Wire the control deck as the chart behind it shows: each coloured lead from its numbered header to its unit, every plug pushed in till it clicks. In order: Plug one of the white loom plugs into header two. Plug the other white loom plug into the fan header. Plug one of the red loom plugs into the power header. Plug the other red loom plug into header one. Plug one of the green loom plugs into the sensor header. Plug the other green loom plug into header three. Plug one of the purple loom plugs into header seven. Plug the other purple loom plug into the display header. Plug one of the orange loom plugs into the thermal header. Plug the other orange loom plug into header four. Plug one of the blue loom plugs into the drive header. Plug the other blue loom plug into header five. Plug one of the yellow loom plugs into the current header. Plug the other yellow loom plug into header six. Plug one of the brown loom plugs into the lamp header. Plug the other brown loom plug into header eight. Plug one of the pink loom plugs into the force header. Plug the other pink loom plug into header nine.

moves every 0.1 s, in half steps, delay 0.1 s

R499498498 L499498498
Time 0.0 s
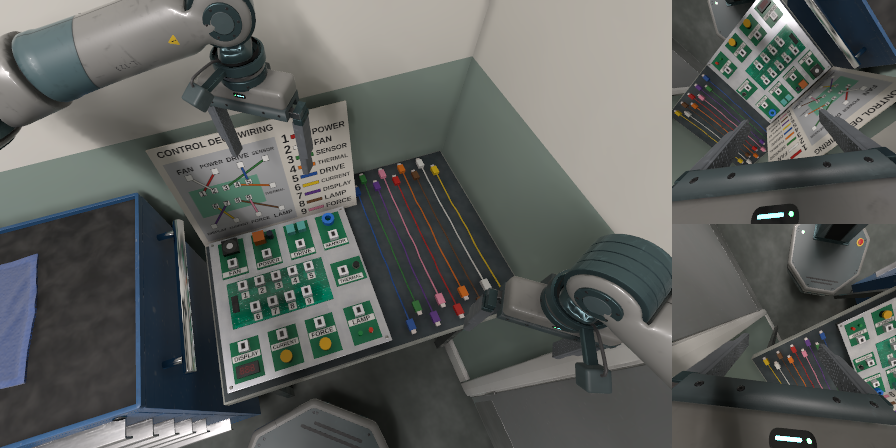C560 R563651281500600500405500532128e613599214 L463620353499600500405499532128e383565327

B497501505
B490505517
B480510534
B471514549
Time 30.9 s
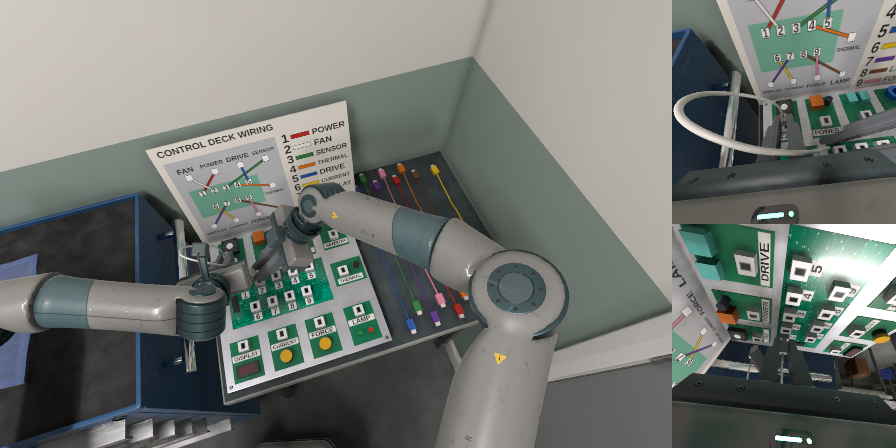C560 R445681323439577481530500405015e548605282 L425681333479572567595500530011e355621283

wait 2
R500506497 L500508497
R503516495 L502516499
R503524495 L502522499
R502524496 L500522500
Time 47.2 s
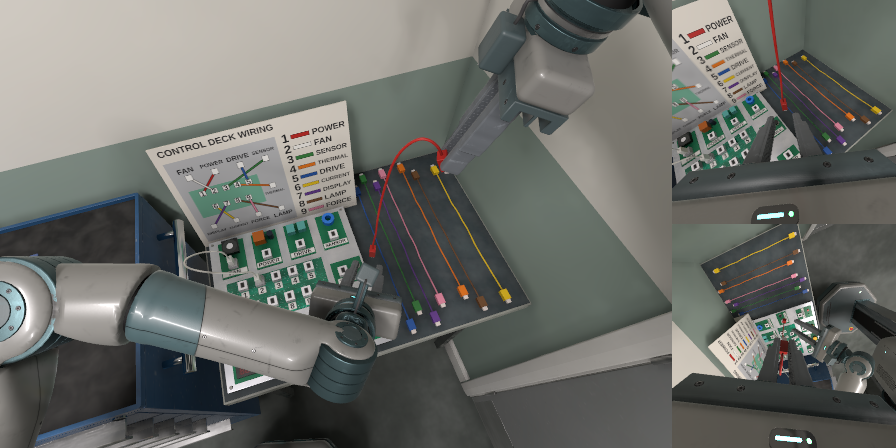C560 R529585321474597505482500402015e564554242 L505654314516569570598500478034e413586276

hold
hold
hold
hold
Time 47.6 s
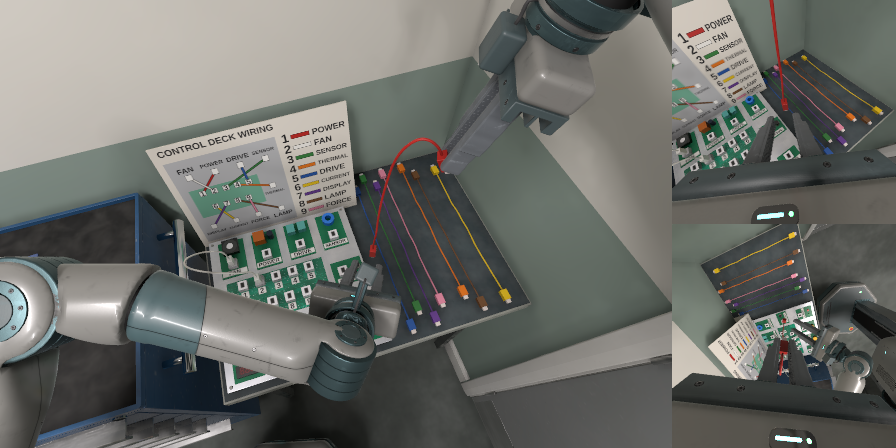C560 R529585321474597505482500402015e564554242 L505654314516569570598500478034e412586277

L501502510
L505508524
L511514541500502500500
L515516551
L514514546
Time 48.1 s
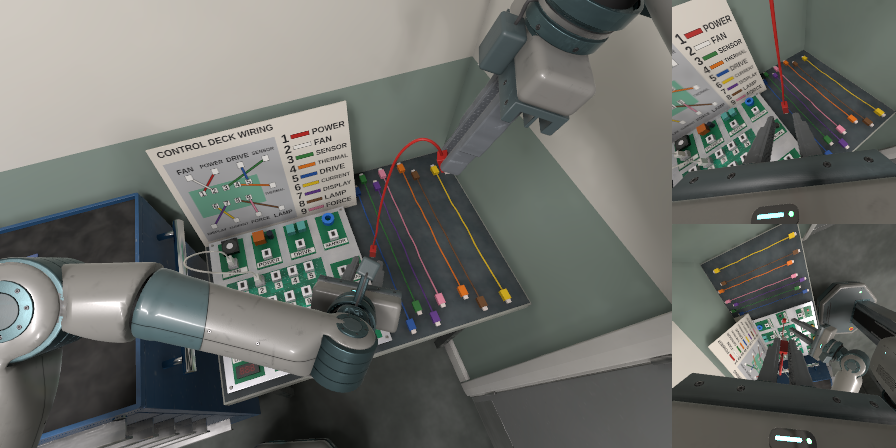C560 R529585321474597505482500402015e564554242 L506655319516570570598500478034e413589277

L510510536
hold
hold
L498498501
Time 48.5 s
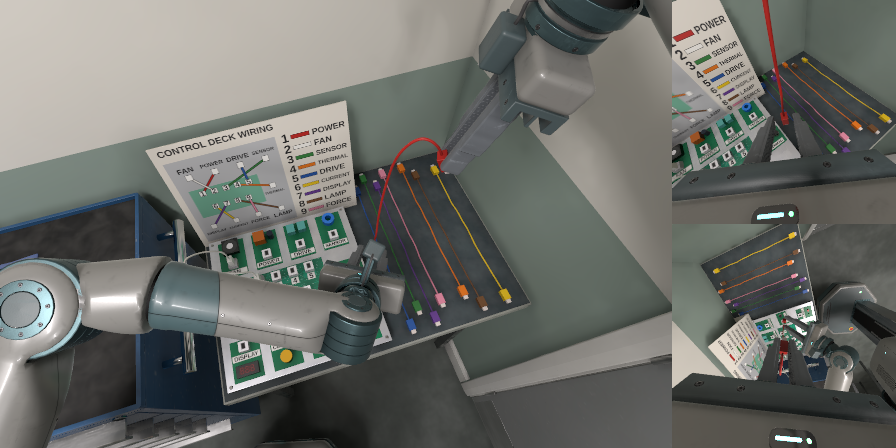C560 R529585321474597505482500402015e564554242 L508657324516570570597500478034e414591278

hold
L497498500500500500466
hold
hold
hold
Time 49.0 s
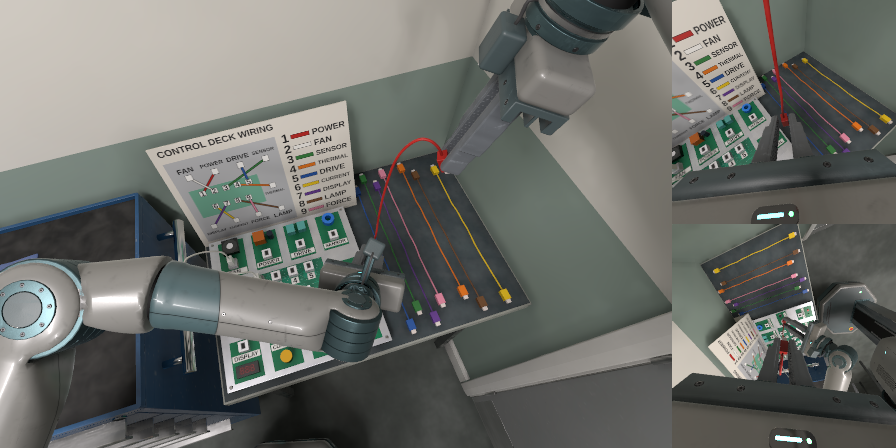C560 R529585321474597505482500402015e564554242 L508658325516570570597500477011e414591278

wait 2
R484514503501498502500 L478498490500496500500
R467534510502494506500e503512513 L453498480500492500500
R445564521502490509500 L416500467500486500500
R424588529502486514500e514544538 L388502456500482500500e434476507
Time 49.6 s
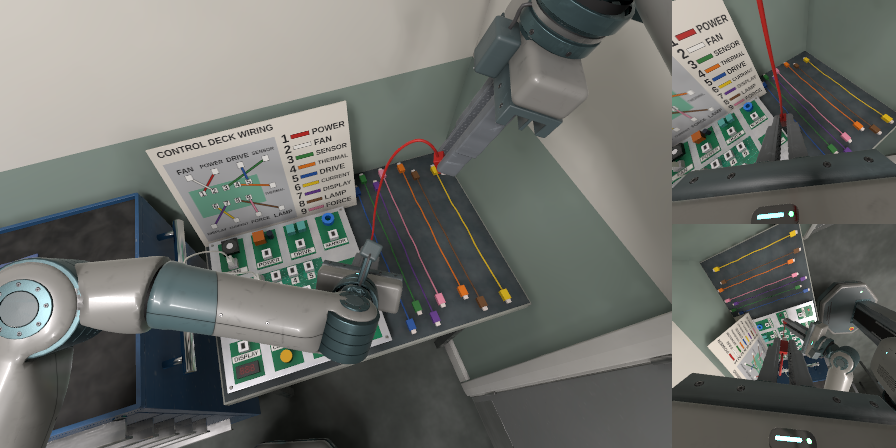C560 R528587322474596505483500402015e564555242 L506658324515570570598500479011e412591278

R412604533503484516500e518562551 L370502451500478500500e424472507
R407610536502482517500 L362502447498478501500e423472503
R407612536502482517500 L359502444498476501500e422476501
R407612536502482517500 L357504444498476501500e421478500
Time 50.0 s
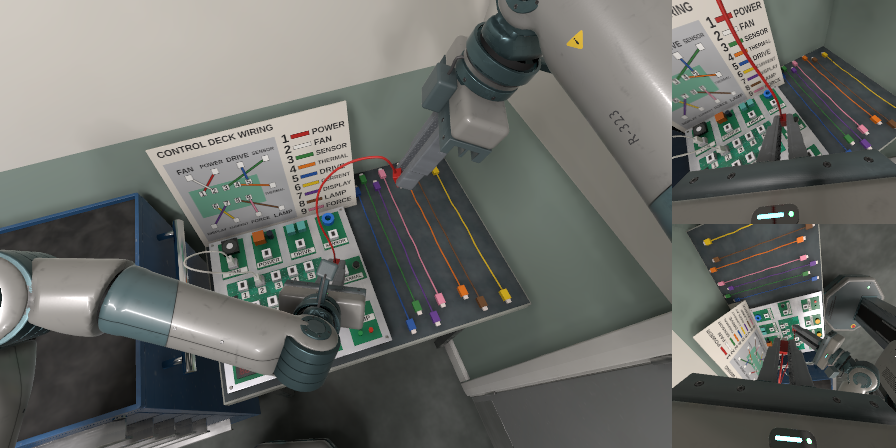C560 R516602327467594503491500400015e566562248 L488658317509569572599499488011e401587279

R405612537502482517500 L357504444498476501500e422482499
R405612537502482517500 L356504447498474501500e419484498
R404612536502482517500 L356508450498474501500e421490497
R405612534502482517500 L356514455498472501500e421496497
